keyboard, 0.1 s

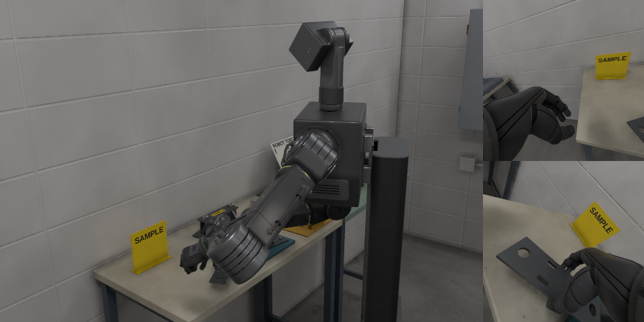R -78 827 1481, 0 100 2, -96 0 27, 51, tips 13 8 105, 20 71 105, 5 71 105, -8 33 50, -18 33 45. L -146 680 1220, 5 89 45, 100 -1 -10, 14, tips 13 -26 104, 20 -52 105, 5 -52 105, -9 -33 56, -18 -33 50. Base. Camera 870, -1 29 96, 100 3 0

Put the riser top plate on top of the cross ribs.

R> x15
